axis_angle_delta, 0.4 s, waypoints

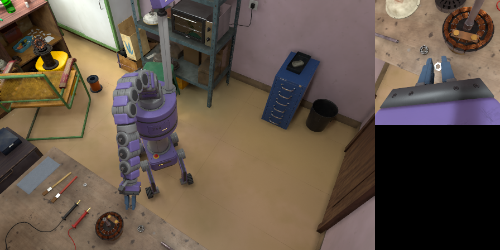R 674 -287 355, 60 -26 -76, -41 -91 -1, 21. Base. Camera 1230 -175 1653, -57 20 -80, 35 94 -1

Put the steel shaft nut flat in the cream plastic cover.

position: 0.1 -0.1 0.0; rotation: 0.33 -0.67 -0.66 0.1; gripper: 1.8
base: 0.4 0.2 0.6
